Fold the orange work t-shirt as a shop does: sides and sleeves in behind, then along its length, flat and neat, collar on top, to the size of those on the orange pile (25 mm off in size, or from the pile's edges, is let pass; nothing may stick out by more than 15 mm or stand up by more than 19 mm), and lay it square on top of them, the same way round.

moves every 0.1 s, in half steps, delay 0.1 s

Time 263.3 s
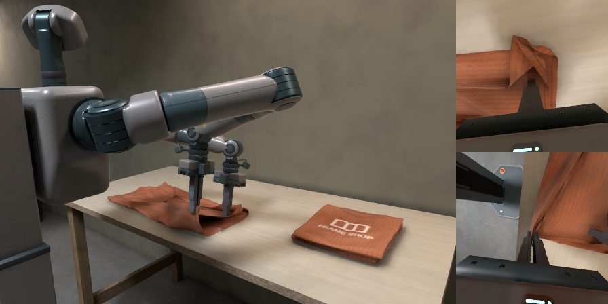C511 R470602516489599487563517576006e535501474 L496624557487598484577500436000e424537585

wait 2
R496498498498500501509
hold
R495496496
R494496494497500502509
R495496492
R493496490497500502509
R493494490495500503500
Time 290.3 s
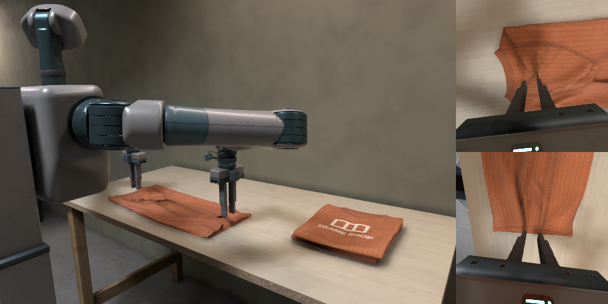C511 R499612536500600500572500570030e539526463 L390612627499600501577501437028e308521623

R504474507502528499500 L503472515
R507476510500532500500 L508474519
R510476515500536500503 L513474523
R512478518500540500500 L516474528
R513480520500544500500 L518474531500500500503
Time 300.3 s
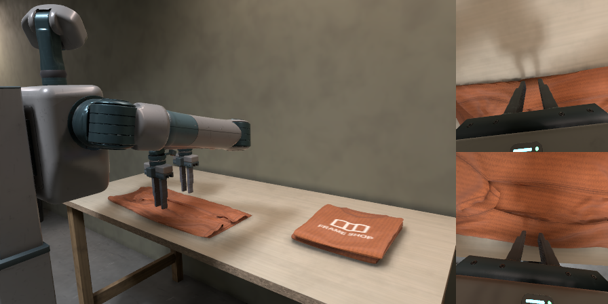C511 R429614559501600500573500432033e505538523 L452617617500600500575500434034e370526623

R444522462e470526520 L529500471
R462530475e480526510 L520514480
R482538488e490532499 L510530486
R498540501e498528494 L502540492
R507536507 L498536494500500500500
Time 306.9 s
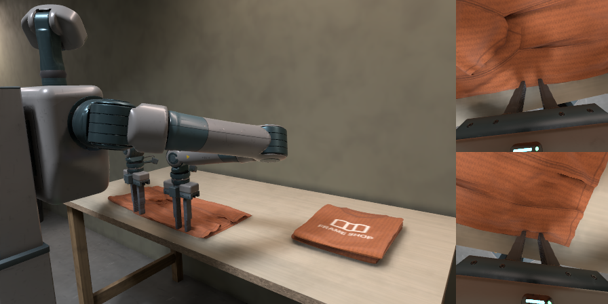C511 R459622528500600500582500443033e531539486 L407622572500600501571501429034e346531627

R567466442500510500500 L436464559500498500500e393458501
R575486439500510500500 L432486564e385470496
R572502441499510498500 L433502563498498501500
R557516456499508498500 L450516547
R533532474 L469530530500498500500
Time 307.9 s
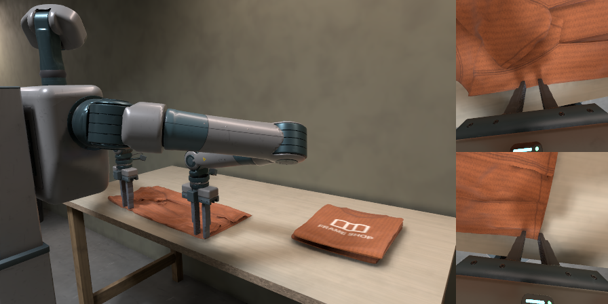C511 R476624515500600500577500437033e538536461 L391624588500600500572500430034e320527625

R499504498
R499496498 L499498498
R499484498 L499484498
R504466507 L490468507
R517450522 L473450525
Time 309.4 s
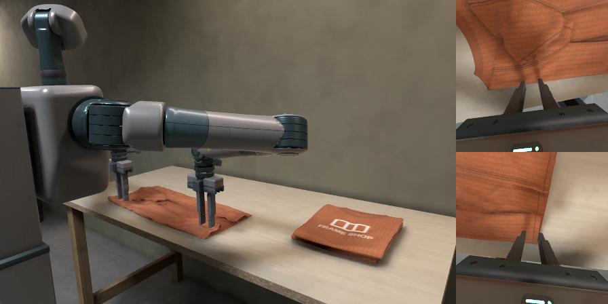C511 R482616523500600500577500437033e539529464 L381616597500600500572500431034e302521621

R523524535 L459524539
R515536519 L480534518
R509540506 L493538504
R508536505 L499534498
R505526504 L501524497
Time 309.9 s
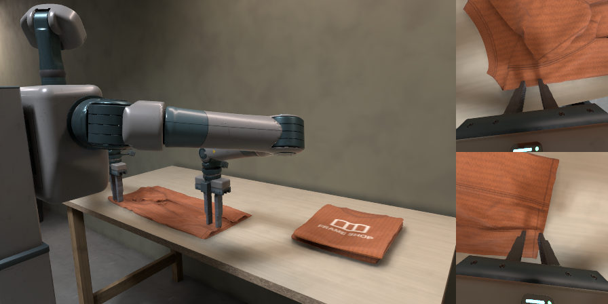C511 R486622529500600500577500437033e538532466 L375622604500600500572500430034e297524618

L501514497
R500506500 L499506498
R500504500 L499502498
R500494500 L499492498
R497478502 L497476499
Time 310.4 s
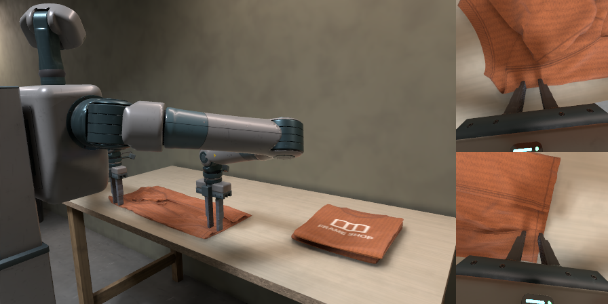C511 R487624530500600500577500437033e538533466 L375624603500600500572500431034e297524618

R476460511 L486458511
R450448523e492474550 L472448523
R426456534 L456458536500498500500
R413474542 L450476544
R414494544 L451494546e456490476
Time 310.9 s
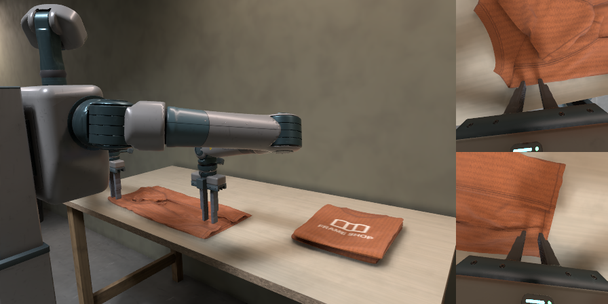C511 R478616534500600500577500437033e535530477 L370616608500600500572500431034e288521614

R425508539 L458508542500498500500
R450524526 L471522526
R474536512 L485534510
R495542503 L496538501
R505536504 L501534497
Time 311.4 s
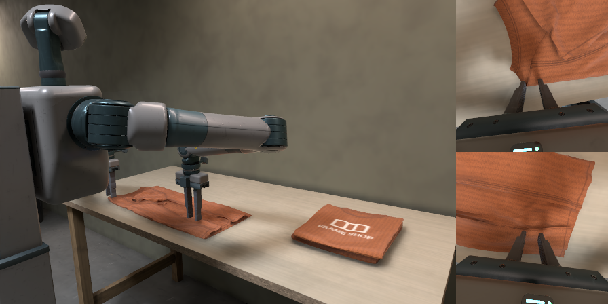C511 R466620541501600500577499437033e530536488 L363620615501600500573499432034e284522612

R505526504 L501524497
R504514502 L501514497
R503508501
R503506501e499496503 L499502498
R503494501 L499490498
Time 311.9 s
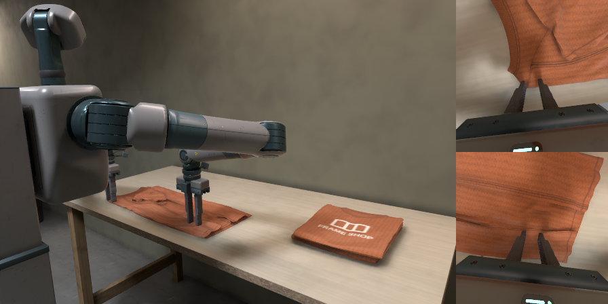C511 R467624542500600500577500437033e530537488 L363624614501600500573499432034e285523612

R502480499 L499476498
R504460495 L503456501
R510442489 L508440505
R526428471 L520424513
R546424453 L535414528
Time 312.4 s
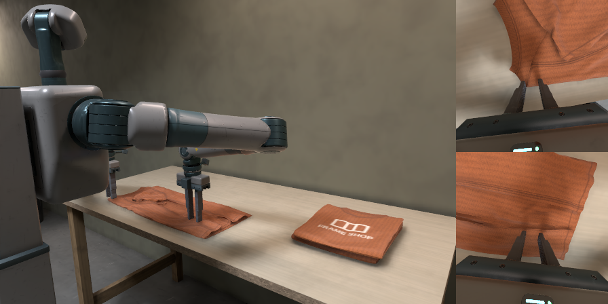C511 R468617541500600500577500437033e532531486 L364617615501600500573500432034e283520611

R564426434 L547412543
R573432429e538450389 L552420550
R555454445e525464417 L538444537e539472520
R529476467e512476456 L520470520e525482512
Re502494489
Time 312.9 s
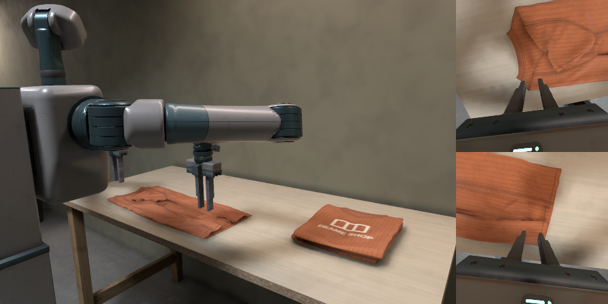C511 R480604530500600501577501437033e538522468 L372602624500600500573500432034e290515615

hold
hold
hold
hold
hold
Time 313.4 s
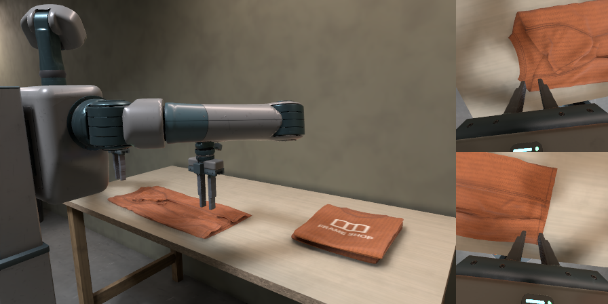C511 R481603529500600500577500437033e538522468 L373601625500600500573500432034e290514615

R501500497 L501498497
hold
hold
B500496500
B500484500
B500471500
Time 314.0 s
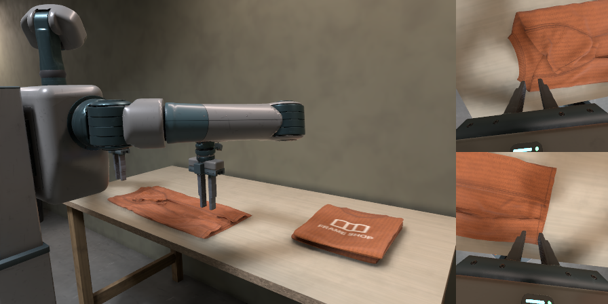C511 R482603528501600500577499437033e541522466 L374602623501600500573499432034e292514613

B500467500
B500476500
hold
hold
hold
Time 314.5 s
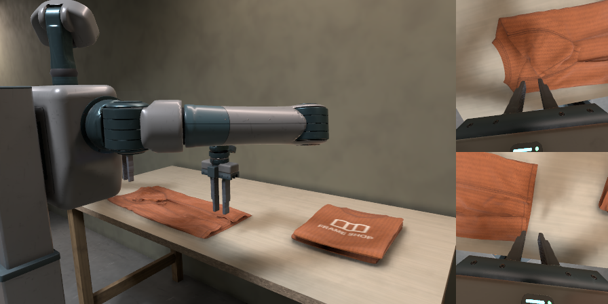C511 R492604520500600501577500437033e548522460 L384601616500600500573500431034e300514607

hold
hold
hold
hold
hold
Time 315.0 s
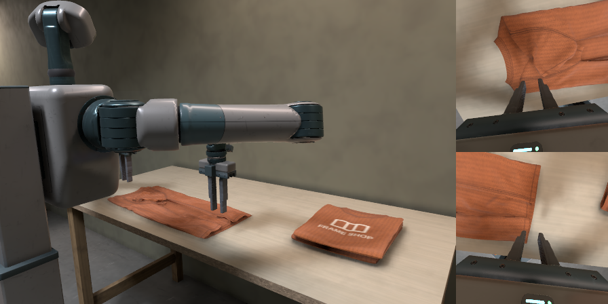C511 R491604521500600500577500437033e548522460 L383601616500600500573500431034e300514607

hold
hold
hold
hold
L512494492500492500500
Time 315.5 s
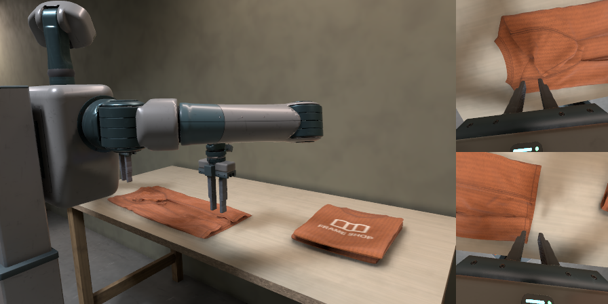C511 R491604521500600500577500437033e548522460 L383601617500600500573500432034e300514607

L523494487500484500503
L536496482500476500500
L543500479500470500500
L551506476500464500500
L555512474500462500503
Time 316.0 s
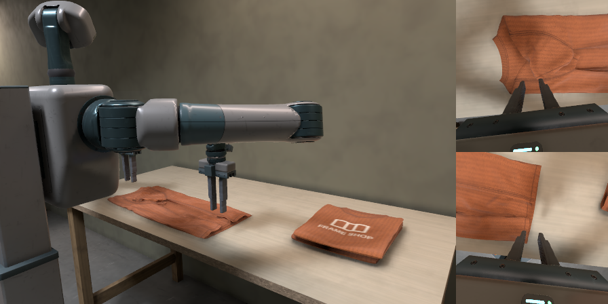C511 R491604521500600500577500437033e548522460 L390601614500600500584500445037e307514611

L558518472500460500500
L558524472500458500500
L558532472500458500500e570508523
L559536473500460500503
L555540474502462499500
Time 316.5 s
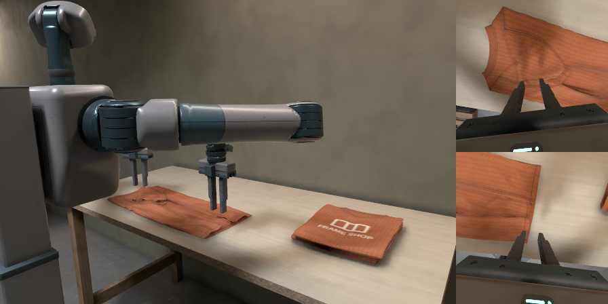C511 R491604521500600500577500437033e548522460 L402607608500600500596500473043e321516616

L551542476502464499500
L543544479502468499500
L536544482500474500500
L523546487500484500500
L512546492
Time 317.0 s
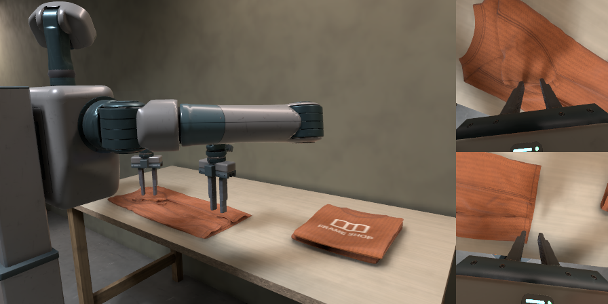C511 R491604521500600500577500437033e548522460 L411617604500600500600500495043e332521618

L505538497
L501530497
L499518498
L499510498
hold
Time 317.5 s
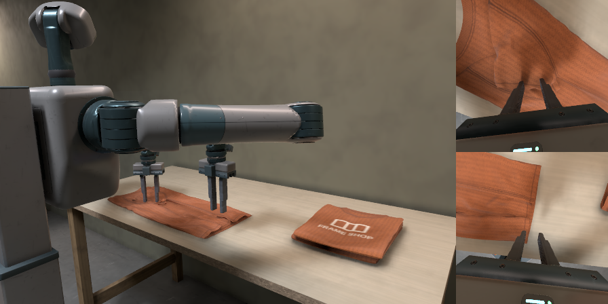C511 R491604521500600500577500437033e548522460 L412623604500600500600500495043e334524618

L499500498
L499488498
L499476498
L499476498
hold
hold
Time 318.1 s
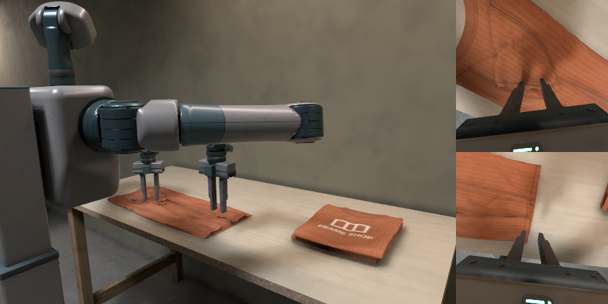C511 R491604521500600500577500437033e548522460 L412620604500600500600500495043e333523618

hold
L499498498
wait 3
L497498499
hold
L497498499
hold
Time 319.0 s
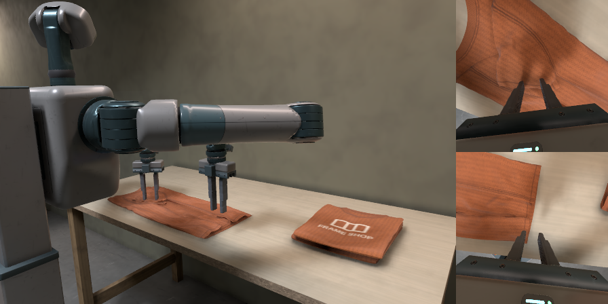C511 R491604521500600500577500437033e548522460 L411620604500600500600500495043e333523618

hold
L505486497500504500497
R498500497 L512476497500508500500
R495502496 L522466493500514500500e524480504
R494504494501500502500 L528464491500516500500e529478505
R491504494 L540466488500518500500e542478506
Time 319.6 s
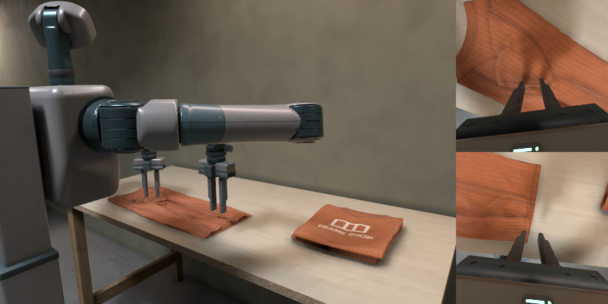C511 R490604521500600500577500437033e548522460 L414615604500600500599500489040e335520619

R490506492 L550468484500518500497
R488504493501502502500 L566466476500520500500
R487506492 L577466471501520502500
R487506492504502502500 L591466464501520502500
R486508490 L604466458503522501497
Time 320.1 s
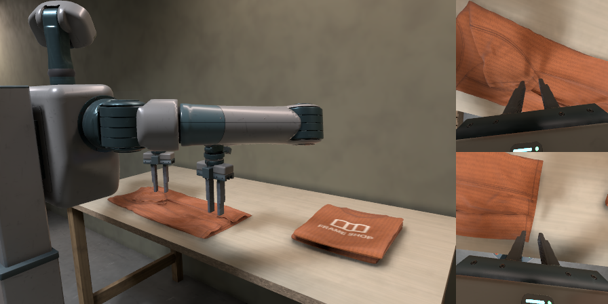C511 R488605520499600501577502436033e548524460 L428609599499600500597501475037e350517620

R486508490502500503500 L615468454503522501500e627484489
R486508490502500503497 L622472449501522502500e640486480
R485508491502502503497 L627476446501520502500e640488473
R483508489 L628480443501520502500e637494465
R483510489502502503500 L622488442501520502500e633498459
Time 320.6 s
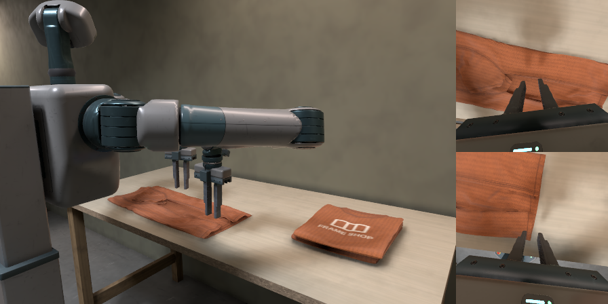C511 R485608518497600503576504435030e548526459 L454603589498600501592503460034e379514616

R482510490 L617492445503520501497
R482508490502500503500 L613496446503518501500
R482510490 L610502445503518501500
R485508491502502503500 L607506445501518502500
R485508491 L605510446501516502500
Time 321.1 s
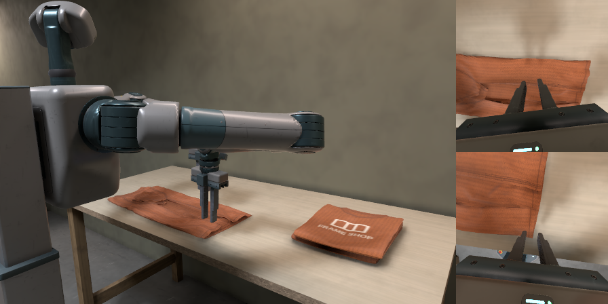C511 R482610516495600504576507435030e548529458 L479603578496600503585505448031e404515605

R485508491 L602514448503514501500e602518429
R486506493503500501500 L598516448503514501500
R486506493501500502500 L593518449503514501500
R487506494502502503500 L590522451503512501497
R488504496 L585522454503512501500
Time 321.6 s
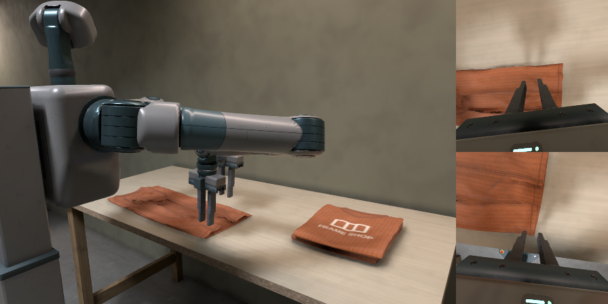C511 R480612514493600505575509434030e548531457 L500607567494600504579508439028e425520589

R491502497 L579524456503510501500
R491502497 L572522460503510501500
L563522464503508501500e561526415
L541514475
L520506487
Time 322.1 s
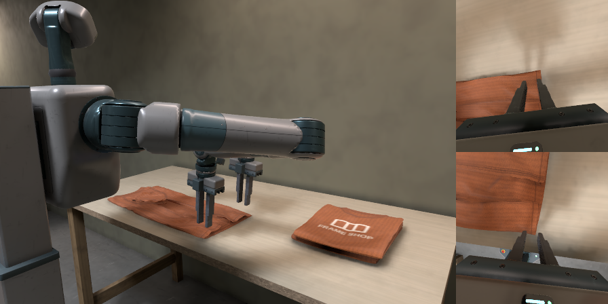C511 R478613514493600506575510434030e548532457 L516612559492599506575510434028e439526572

hold
hold
hold
hold
hold
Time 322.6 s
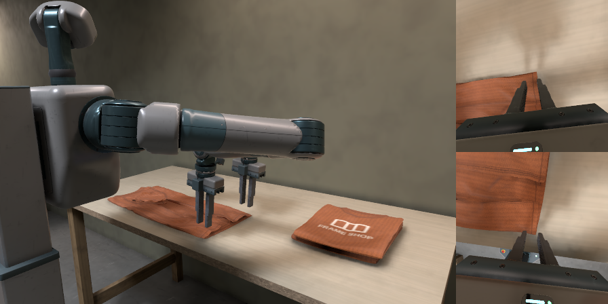C511 R478613514493600506575510434030e548532457 L516612558493600506575510434028e440526571

hold
R494498502 L497498502
hold
hold
hold
hold
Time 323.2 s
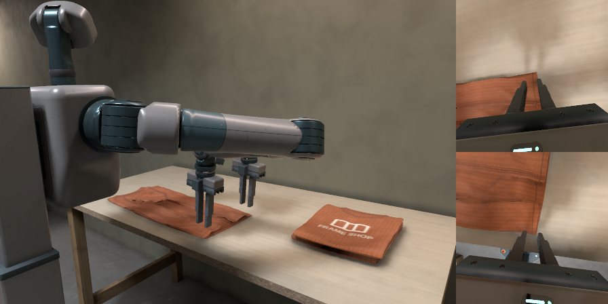C511 R478613514493600506575510434030e548532458 L517612558493600506575510434028e440526571

R498504501 L497504499
R498510501501500502500 L500510500501500502500
R501520502 L500520500
R504528502503500501500 L502528499501500502500
R502534503503500501500e499518491 L502534499501500502500
R499536503e498518494 L500534500
